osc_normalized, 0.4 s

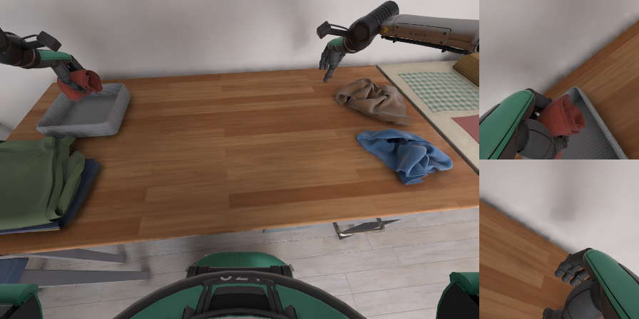R 729 -299 919, 8 -1 -100, 99 -8 9, 50, tips 15 15 125, 21 79 125, 4 79 125, -13 80 122, -28 82 110. L 621 485 931, 4 1 -100, -99 -10 -4, 12, tips 15 -39 122, 21 -65 125, 4 -67 124, -13 -63 122, -28 -64 109. Base. Head 0 49. Camera 137 -1 1265, 55 0 -84, 0 -100 0

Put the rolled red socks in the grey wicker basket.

[0.000, 0.000, 0.000, 0.000, 0.000, 0.000, -0.04, 0.000, 0.000, 0.000, 0.000, 0.000, 0.000, 0.000, 0.000, 0.000, 0.000, 0.000, 0.000, 0.000, 0.000, 0.000, 0.000, 0.000, 0.000, 0.000, 0.000, 0.000, 1.00, 0.000, 0.000, 0.000, 0.000, 0.000, 0.000, 0.000, 0.000, 0.000, 0.000, 0.000, 0.000, 0.000, 0.000, 0.000, 0.014, 0.091, 0.000, 0.000, 0.000]
